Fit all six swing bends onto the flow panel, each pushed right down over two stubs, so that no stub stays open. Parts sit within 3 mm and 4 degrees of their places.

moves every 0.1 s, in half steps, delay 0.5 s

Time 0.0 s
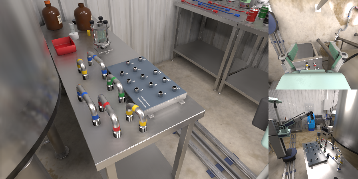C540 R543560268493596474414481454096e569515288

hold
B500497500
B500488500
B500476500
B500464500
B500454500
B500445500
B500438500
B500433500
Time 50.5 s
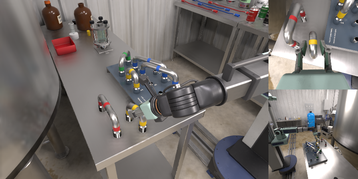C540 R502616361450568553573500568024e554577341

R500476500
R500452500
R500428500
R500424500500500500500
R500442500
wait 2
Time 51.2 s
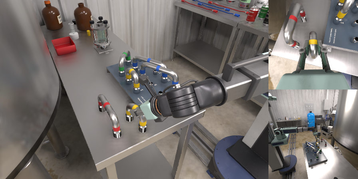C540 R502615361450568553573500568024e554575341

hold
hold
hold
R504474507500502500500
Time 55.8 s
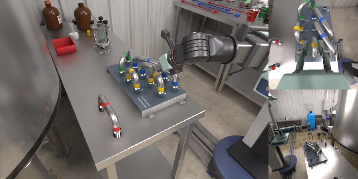C540 R522592398464568564588502548047e565557366

R378522408487500523500
R380526409485500522500
R388530414485500519500
R419540438489500514500
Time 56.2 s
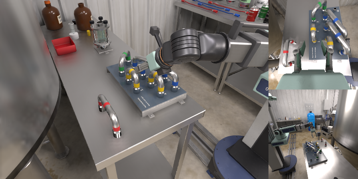C540 R506590386457567561587511548052e552556356

R452550463
R480546484
R494534495
hold
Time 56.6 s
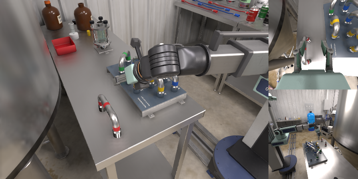C540 R486593372450565556585525547052e537560346

hold
hold
R500502500
hold
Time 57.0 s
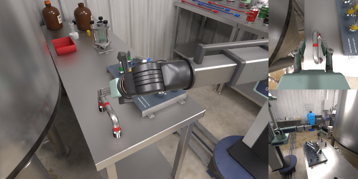C540 R478600365447565554584531546052e532566342

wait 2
R499518499
R496538499
R494554497
R490562496
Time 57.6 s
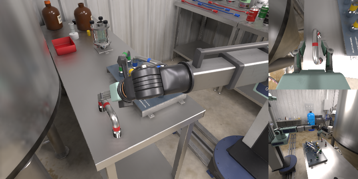C540 R478602365446565554583531546052e532567342

R489558495
R489554495
R491536495
R496520496
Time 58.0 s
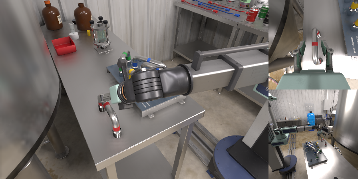C540 R478606365446565554583531546051e532570342

hold
R500502500500500500460
R500500500500500500460
R500500500500500500460
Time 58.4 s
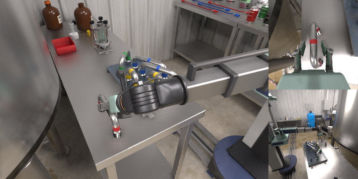C540 R476615364446565554583531546052e530578341

hold
R500500500500500500462
hold
hold
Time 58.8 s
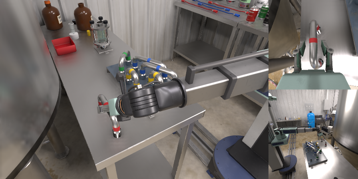C540 R476616364446565554583531546047e530578341

hold
hold
hold
R500478500
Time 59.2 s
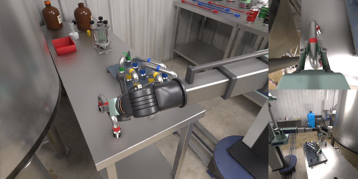C540 R476616364446565554583531546024e530578341

R500452500
R500418500
R500398500
R500396500
R500410500
R500440500
R500468500
hold
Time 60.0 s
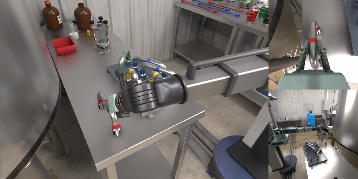C540 R476608364447565554583531546024e530570341

hold
hold
hold
R514490526
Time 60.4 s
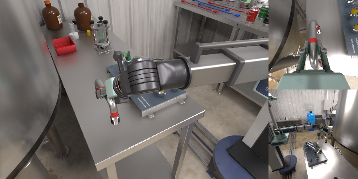C540 R476595364447565554583531546024e530560341

R530482556
R548470592
R559464613
R565462627
R566460631
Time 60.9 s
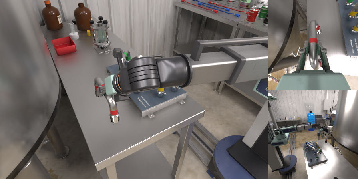C540 R476595364446565554583531546024e530560342

R568460632
R568460632
R568460632
R569460634
